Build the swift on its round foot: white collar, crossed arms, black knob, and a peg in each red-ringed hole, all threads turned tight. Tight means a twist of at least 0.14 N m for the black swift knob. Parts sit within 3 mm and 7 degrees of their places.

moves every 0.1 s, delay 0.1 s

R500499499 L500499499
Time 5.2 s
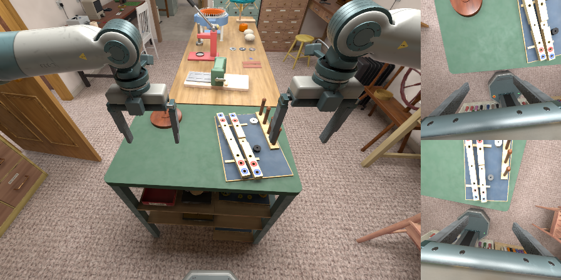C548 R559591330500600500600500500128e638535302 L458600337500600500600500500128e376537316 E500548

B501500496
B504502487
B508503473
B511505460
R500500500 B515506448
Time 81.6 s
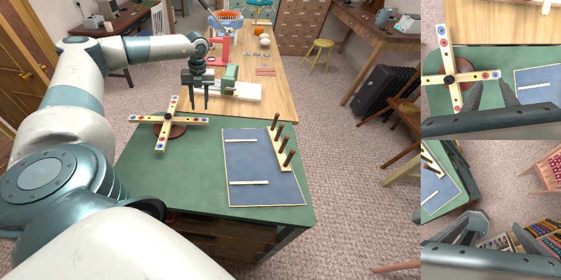C548 R612590266500600500575500434128e654534193 L487627411500600500600500501046e414553367 E541548

L572491494
L572492494500498499500
L572492493
L571492493e567496510
L571491493501499500500
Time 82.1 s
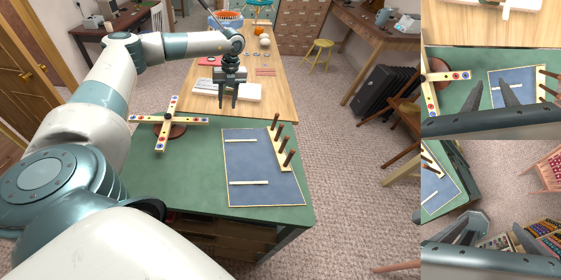C548 R612590266500600500575500434128e653534193 L517624409500600500600500504046e439553375 E541548

L571491493501498500500
L572491493
L572492493500498499500
L571492494
L569495494501498499500
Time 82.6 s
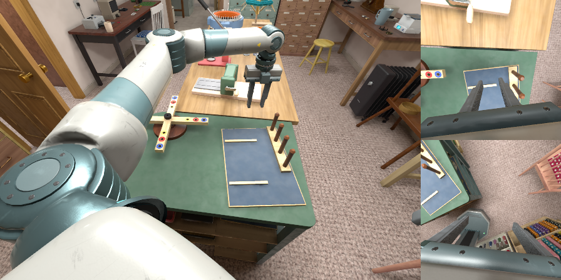C548 R612590266500600500575500434128e653534193 L548621407499600499600501506046e468551376 E541548

L566501494
L553509495
L533517496501499500500
L513518499
L502512500
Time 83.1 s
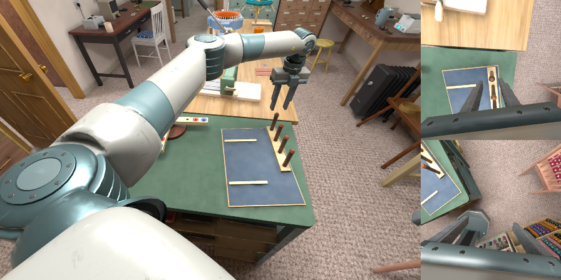C548 R611590266500600500575500434128e653534193 L573624405499600500600501508046e494552370 E541548

hold
L498500499
hold
hold
hold
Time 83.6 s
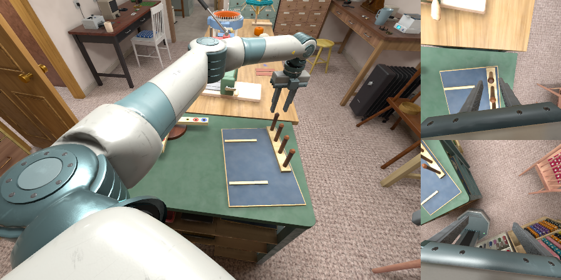C548 R611590266500600500575500434128e653534193 L574626405500600500600500509046e496554369 E541548

hold
L497499500
hold
L497499500
hold
hold
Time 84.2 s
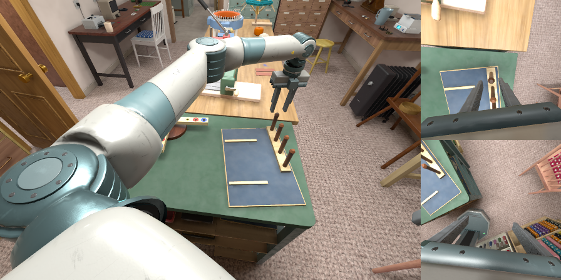C548 R611590266500600500575500434128e653534193 L573626405500600500600500509046e496554369 E541548

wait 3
L500504498
L500510498
L500520498
L500527499
L499527499
L499522499
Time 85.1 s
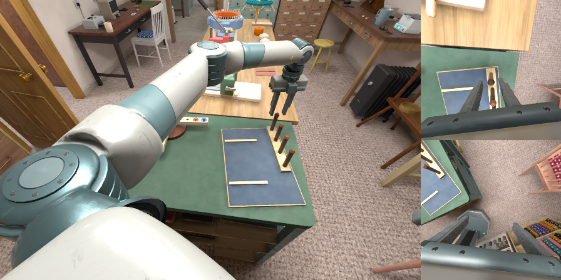C548 R611590266500600500575500434128e653534193 L574632405500600500600500509046e496557369 E541548

L499512499
hold
hold
L499499499500500500460
L499499499500500500460
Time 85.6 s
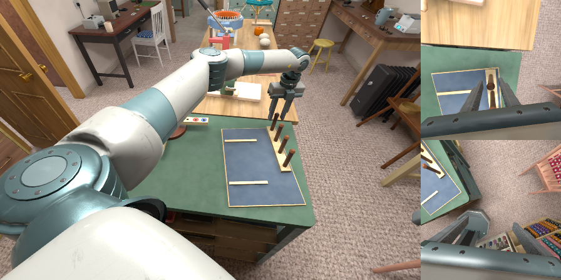C548 R611590266500600500575500434128e653534193 L574638405500600500600500509046e497560368 E541548

L498499499500500500460
L498499499500500500479
hold
hold
L499491499
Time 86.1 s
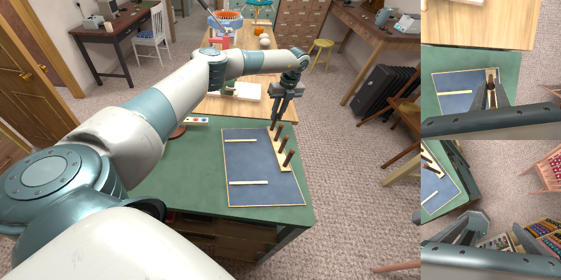C548 R611590266500600500575500434128e653534193 L574638405500600500600500509021e497560369 E541548

L498480499
L492463500
L482453500
L463458502
L445472503
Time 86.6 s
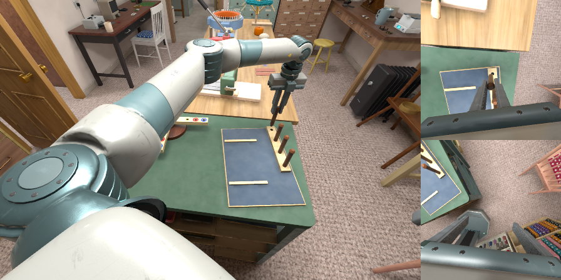C548 R611590266500600500575500434128e653534193 L572628405500600500600500508021e493555370 E541548

L431487504
L427492504
Re500501502 L426494504e431496509
L427494504499500500500e432495504
L427495503
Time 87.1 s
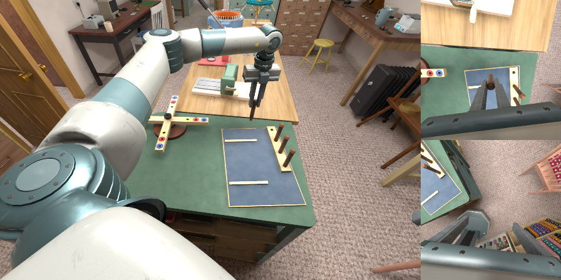C548 R612590266500600500575500434128e653534193 L543620407500600501600500508021e466551376 E541548

L428495503
L428494503
L428494504
L428494504
L428494504
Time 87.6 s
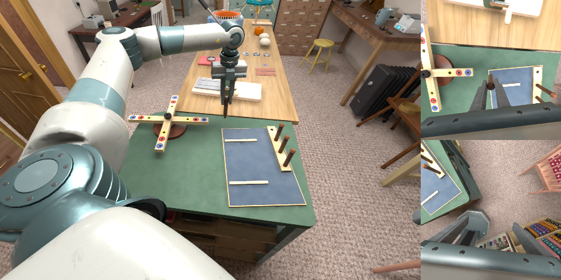C548 R612590266500600500575500434128e653534193 L513618409500600500600500508021e437549375 E541548

L428494503
L428494503
L428494503
L428494504
L428494503
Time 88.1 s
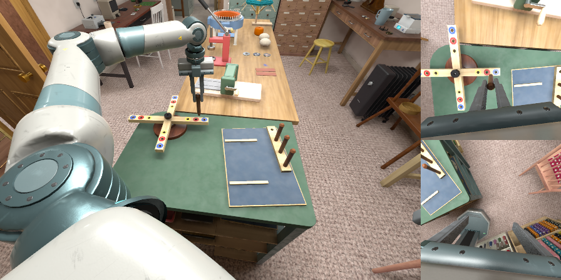C548 R612590266500600500575500434128e654534193 L483616411500600500600500508021e412550366 E541548

L428495503
L428495503
L428496503
L429496504
L429497504
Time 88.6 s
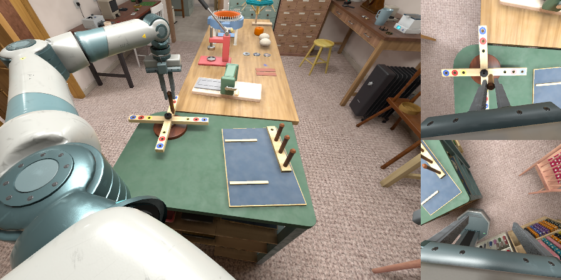C548 R612590266500600500575500434128e654534193 L452614413500600500600500508021e392551355 E541548

L429498503
L429499503
L431504503
L438509503
L456516501
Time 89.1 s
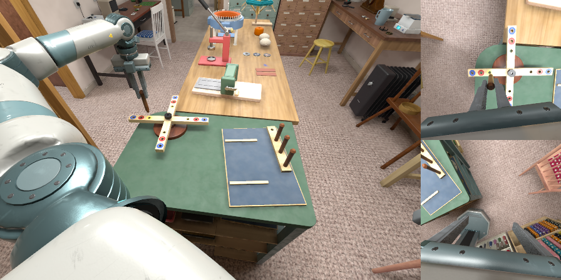C548 R612590266500600500575500434128e654534193 L426615414500600500600500508021e379551343 E541548

L476519500
L492515499
hold
hold
hold
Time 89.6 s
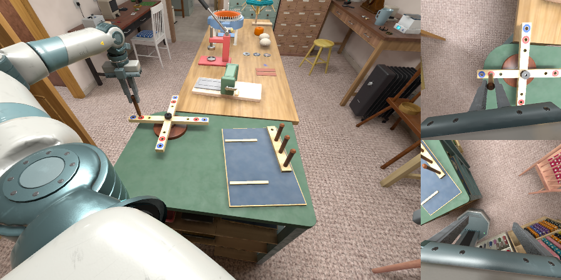C548 R612590266500600500575500434128e654534193 L414621415500600500600500508021e376551339 E541548

hold
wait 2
L501498498
L502498498
hold
hold
